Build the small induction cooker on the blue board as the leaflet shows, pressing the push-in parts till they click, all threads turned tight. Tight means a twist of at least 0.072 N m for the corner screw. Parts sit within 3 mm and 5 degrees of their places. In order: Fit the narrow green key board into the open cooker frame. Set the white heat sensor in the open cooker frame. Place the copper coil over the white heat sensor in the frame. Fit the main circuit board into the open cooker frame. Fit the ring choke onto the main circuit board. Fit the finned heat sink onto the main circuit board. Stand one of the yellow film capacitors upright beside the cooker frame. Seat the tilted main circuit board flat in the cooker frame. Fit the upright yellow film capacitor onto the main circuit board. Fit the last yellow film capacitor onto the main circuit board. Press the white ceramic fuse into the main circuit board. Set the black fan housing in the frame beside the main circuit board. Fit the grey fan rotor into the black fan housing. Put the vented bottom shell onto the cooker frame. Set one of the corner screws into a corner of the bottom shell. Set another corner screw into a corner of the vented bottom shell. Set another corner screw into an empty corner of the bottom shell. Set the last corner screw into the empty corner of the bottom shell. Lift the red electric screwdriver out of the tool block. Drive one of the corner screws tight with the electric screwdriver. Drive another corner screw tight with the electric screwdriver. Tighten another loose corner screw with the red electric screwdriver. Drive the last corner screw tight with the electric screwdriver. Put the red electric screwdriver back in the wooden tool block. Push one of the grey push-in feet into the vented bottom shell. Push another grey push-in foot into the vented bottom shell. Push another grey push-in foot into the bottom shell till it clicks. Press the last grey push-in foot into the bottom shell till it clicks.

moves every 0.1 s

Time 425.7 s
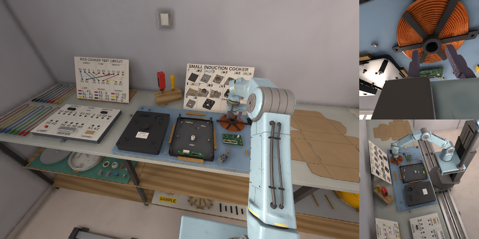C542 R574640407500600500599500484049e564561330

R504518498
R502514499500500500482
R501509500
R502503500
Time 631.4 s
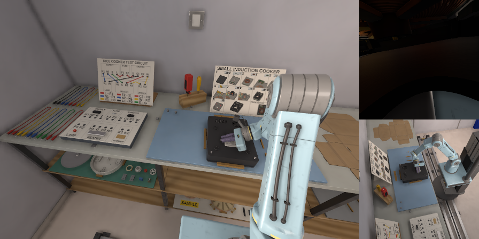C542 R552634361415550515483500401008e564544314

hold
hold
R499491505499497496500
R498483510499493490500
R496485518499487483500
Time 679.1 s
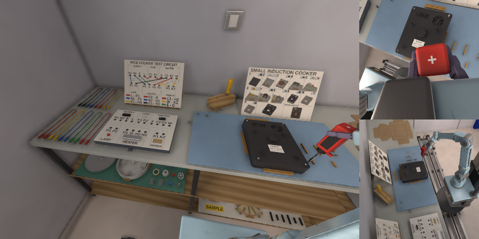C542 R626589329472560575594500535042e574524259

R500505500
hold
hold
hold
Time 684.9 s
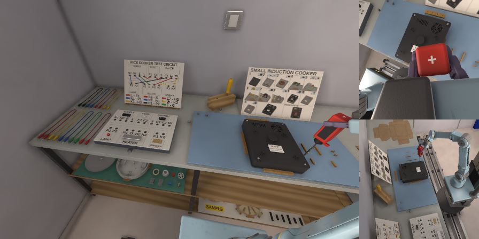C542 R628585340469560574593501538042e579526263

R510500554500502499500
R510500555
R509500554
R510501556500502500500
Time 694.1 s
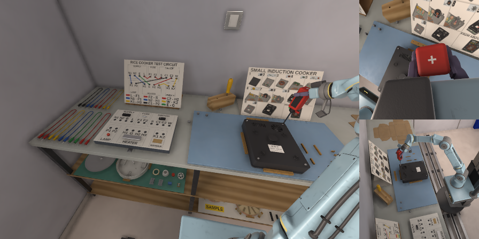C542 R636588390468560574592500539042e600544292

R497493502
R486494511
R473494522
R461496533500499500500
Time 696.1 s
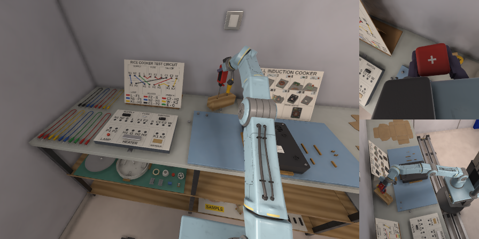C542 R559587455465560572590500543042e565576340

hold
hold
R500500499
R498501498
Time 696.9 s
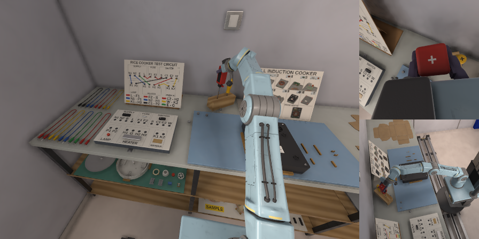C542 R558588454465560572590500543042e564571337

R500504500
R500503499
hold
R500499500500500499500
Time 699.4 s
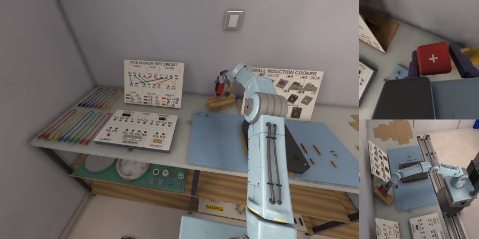C542 R558604453464559572590501544055e566568335

R507487484e502479485
R512480476e505471478
R512476473500499500500e506470475
R503475477497497498500
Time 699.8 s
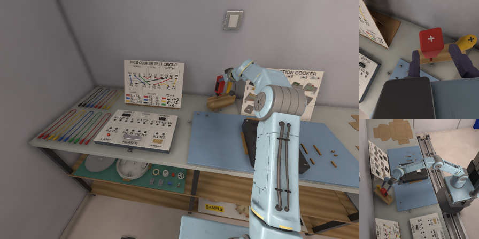C542 R562596444464559572590500544055e568557327

R490479484493493496470
R473488481488487492500
R463496472483481489500
R458500467482479486500
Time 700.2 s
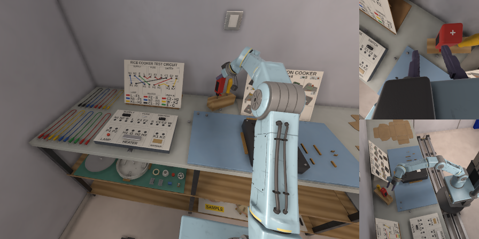C542 R552590434460574554580500560035e562555326

R458502467482478484500
R457502467483478482500
R456503467485478480500
R457502467487479480500
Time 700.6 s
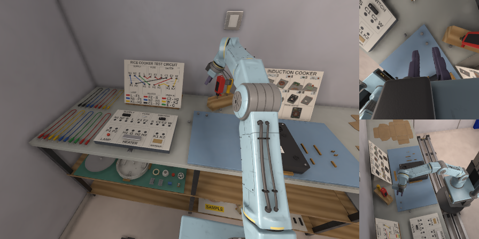C542 R534591419470593522556499583025e550556328

R457504467488479479500
R460514469490480480500
R466526474493482482500
R479541484496489489500
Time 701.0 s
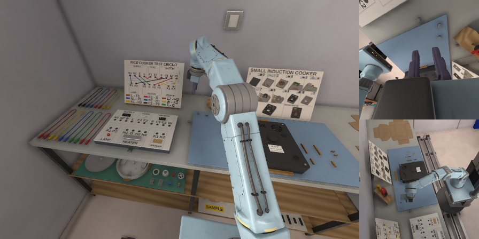C542 R517597406496600503530499596025e534555326

R491553495498496496500
R499558500
R499559500
R500559500
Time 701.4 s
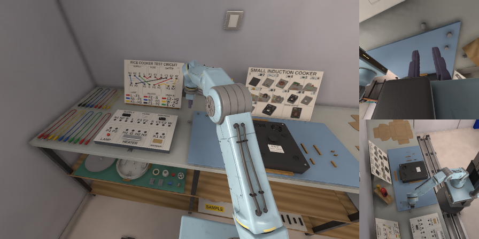C542 R514621405499600501526500597025e532557326

R500556500
R499545500
R499532500e494510506
R500517501e495506503
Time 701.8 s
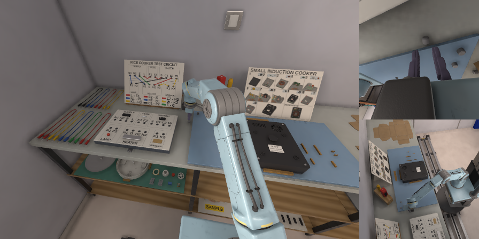C542 R514641405499600501526500596025e531562330

R500506500
hold
hold
R500507503500502499500
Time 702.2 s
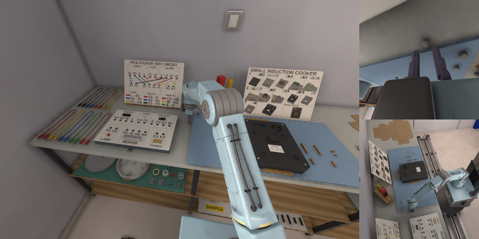C542 R514643405499600501526499596025e531562330

R500515505500503499500
R499518504500502500500
R500514502500501500475
R501507502
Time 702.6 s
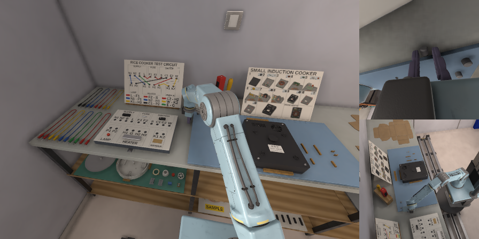C542 R514649407500600501529499596023e530566333

R501503502
hold
hold
hold
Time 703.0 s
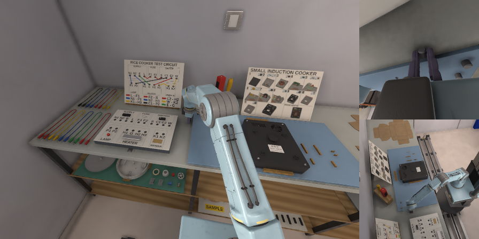C542 R514650407500600501529499596015e530567333

R500488500
R501476500500498500500
R506472499500489500500
R512475499499480500500
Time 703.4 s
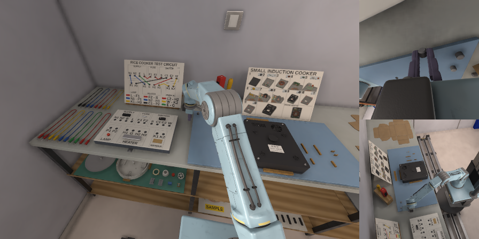C542 R515642407500600501522499597015e531564331

R516483499499474501500
R517491498500470501500
R517498498500469500500
R517500498500469500500
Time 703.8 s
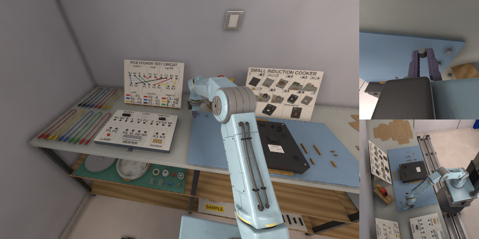C542 R523637406500600501479499598015e539560330

R517503499500470500500
R517507499500471500500
R513514499500475501500
R511520498500481501500
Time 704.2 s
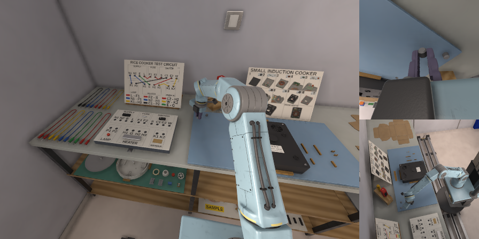C542 R529640406499600501439499580015e546560331

R506519499500490500500
R501516500
R500509500
R500503500500500500500
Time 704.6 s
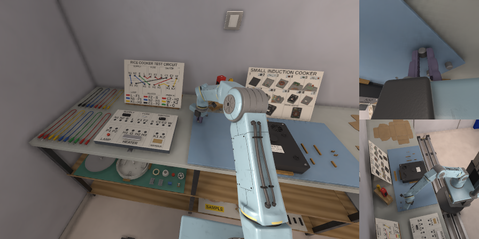C542 R531647406499600501432499574015e548562333

hold
hold
R500501500500500500510
R501500500500500500507
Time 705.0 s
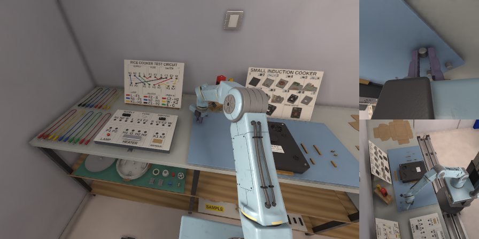C542 R531647406499600501432499574022e548562333

hold
R501498499
R501491499
R501484499500500499500
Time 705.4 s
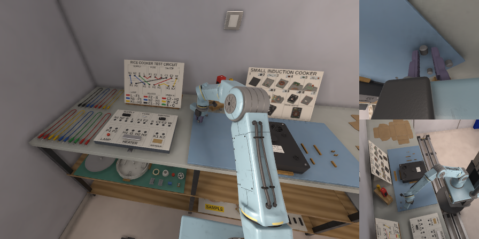C542 R531644405499600501432499574022e548562332

R500484499504500495500
R500488499509500490503
R501491497514500485500
R502494497516500482500
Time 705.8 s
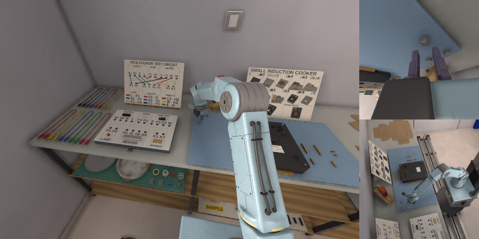C542 R532640404517597516432499574025e542555326

R501496498515500484500
R501498499511500488500
R500499499506500493500
hold
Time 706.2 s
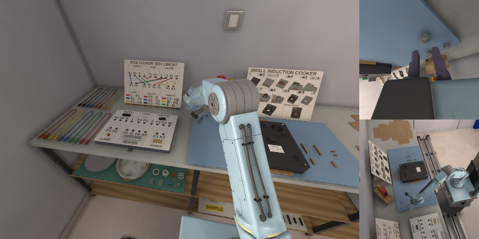C542 R532639404531591529432499574025e532551321

hold
hold
hold
R500502501508499492500
R499505502516499483500e455503488
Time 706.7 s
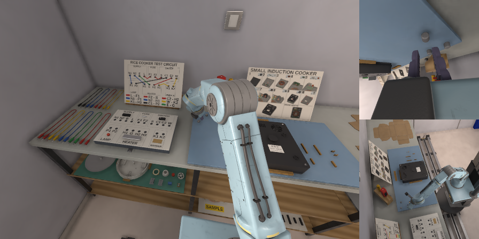C542 R532639404535588533432499573025e529551320

R496507501519498480500e441510486
R498508502519498481500e438519486
R498510501516498483500e442525488
R496513500510498489500
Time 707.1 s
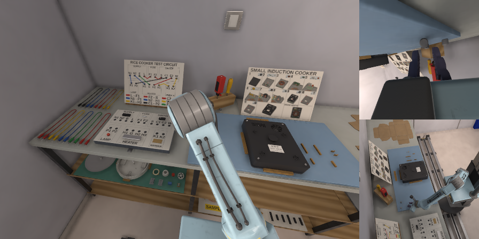C542 R531643405555564554430499572025e504558315

R499513501505499495475
R499508502
hold
hold
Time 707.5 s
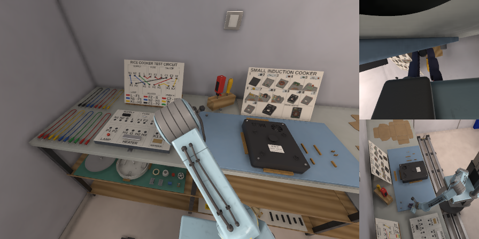C542 R531647405557559557430499571015e499563315

hold
hold
R500494500496502504500
R500489500492504509500
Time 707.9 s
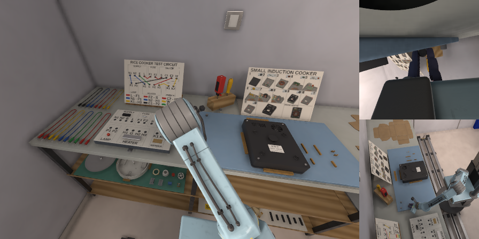C542 R531646405556561555430500572015e501561315

R501490500487506515500
R500496500483508519500
R500498501481510523500
R499498500480511527500
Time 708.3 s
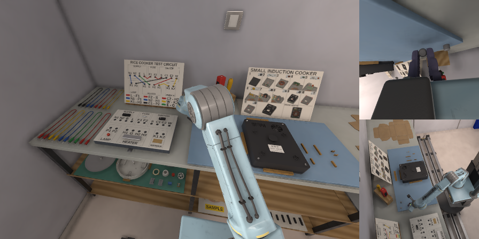C542 R531643405542585532440499580015e522555322

R499499500480511529500
R499500500481511529500
R499501500483511530500
R499501499485511530500
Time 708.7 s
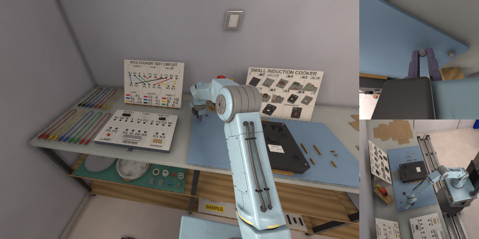C542 R530642405504600503453500589015e543559330

R500502499486511531500
R499503500487511531500
R500504500489510528500
R500505500491509525500
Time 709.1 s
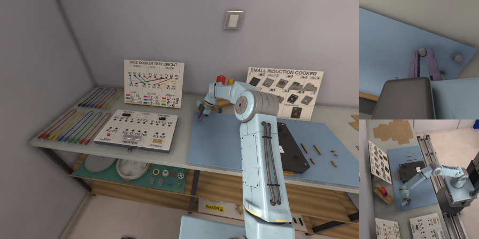C542 R530643405460591487468499595015e561568336

R500508500494506518500
R500511500496503510500
R499508500498502505500
hold
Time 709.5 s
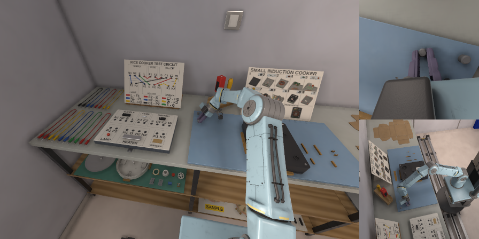C542 R530646405443581485474500597015e568574338

hold
hold
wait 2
R500500500500500500510
R500500500500500500507
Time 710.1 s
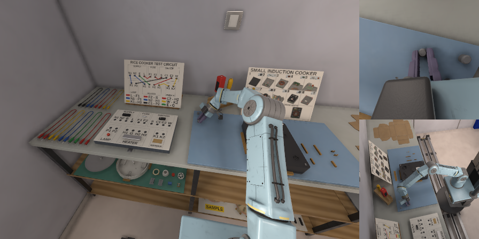C542 R530646405443581485474500597015e568574338

hold
hold
hold
R501500499
R501497498
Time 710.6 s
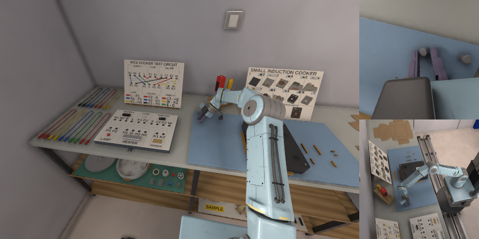C542 R530646405443581485474500597022e568574338

R500489499
R499485500500504498500
R499487500501511496500
R498492501501519494500
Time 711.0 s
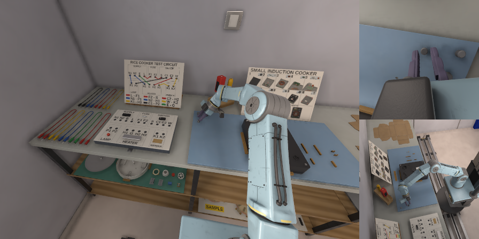C542 R530641405445583492486500599022e567568335

R498496501500527492500
R497498501500531490503
R498499501499532489500
R497499502498532490500e465480486
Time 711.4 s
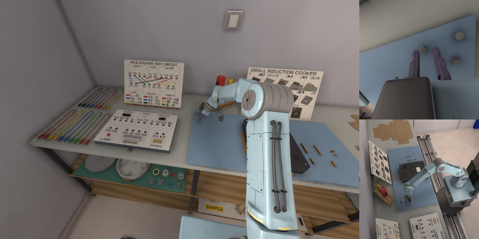C542 R529640405459590514532500595025e558556328

R497500502497531490500
R497499502495532491500
R498500502494532492500
R498500502493531492500
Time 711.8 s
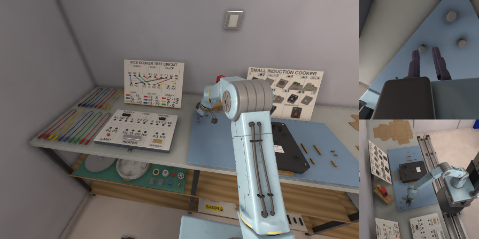C542 R528640406479595522573500568025e542552324

R497500501492531493500
R497501502491532494500
R497501502490532495500
R497501502490532496500
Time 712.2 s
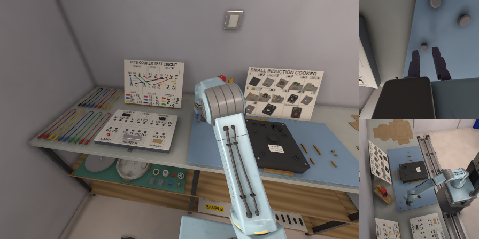C542 R526640407496599514597501526025e528556325

R497501502490532497500
R497501501491529499500
R498501501492523500500
R499500501495515500500
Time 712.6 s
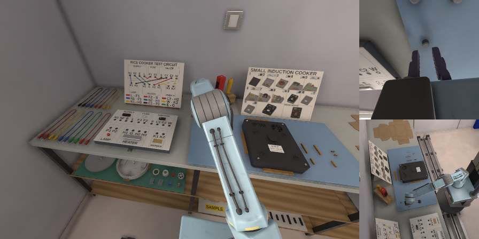C542 R525640407500600502599500487025e522563329

R499501501498506500500e495506503
R500500500
hold
hold
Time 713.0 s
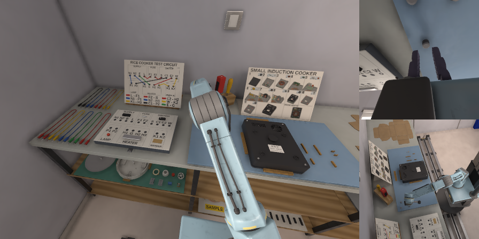C542 R525640408500600501599500484025e521565329

hold
R503507500
R505514500
R504516500
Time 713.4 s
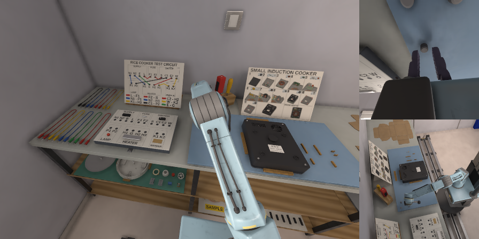C542 R527644407500600501599500484025e521566330

R501513500500500500475
R501507499
R502502499
hold
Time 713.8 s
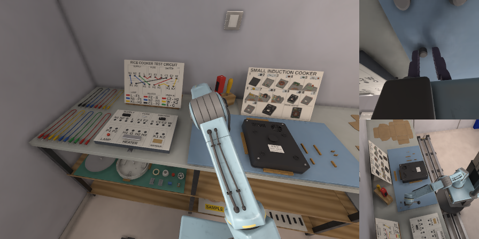C542 R527647407500600501599500484025e521567331

hold
hold
hold
hold
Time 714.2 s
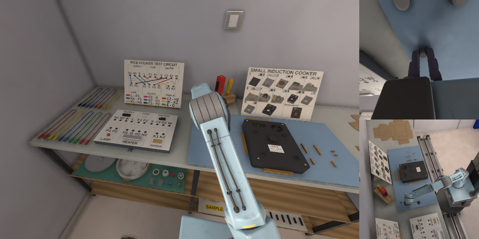C542 R527647407500600501599500484015e521567331

hold
hold
R502484499
R506468497
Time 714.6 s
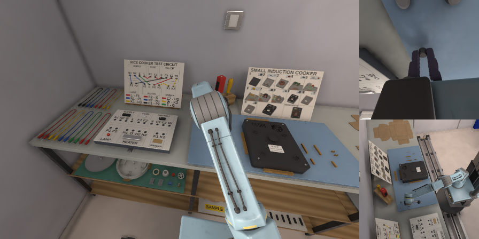C542 R528642407500600501599500484015e522566330

R524468488
R543479480
R554488475
R556495473
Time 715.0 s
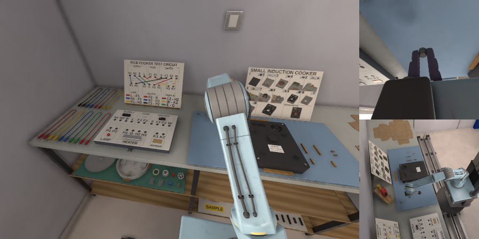C542 R547634398500600501599500484015e530555324

R557498473e523483488
R559497472e524485489
R558497472e526486490
R558497472
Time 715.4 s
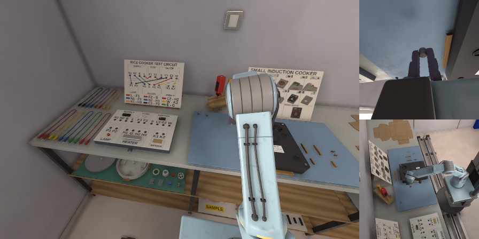C542 R573633386500600501599500484015e541547318

R557498473
R554498474
R546498478
R533499484
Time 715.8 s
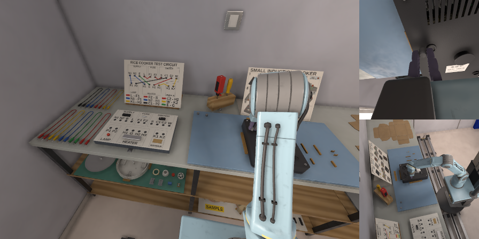C542 R594632375500600501599500484015e553544315

R517499492
hold
R500500500
hold
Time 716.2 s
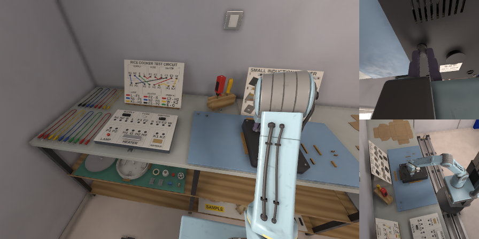C542 R597632374501600501599500484015e555543314

hold
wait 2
R500502500
R500503500
R500503500
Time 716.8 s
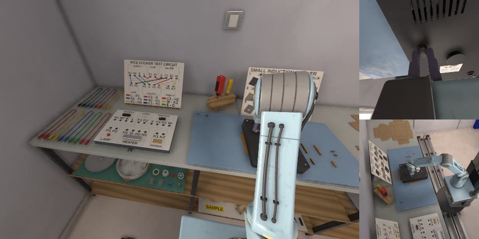C542 R597633374500600501599500484015e555543314

R500503500
R500503500
R499503500
R499504500
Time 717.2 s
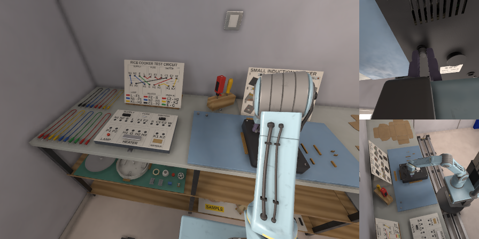C542 R597633374501600501599499484015e555544315

R499505500
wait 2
R500500500
R500497500
R499497499500500501500
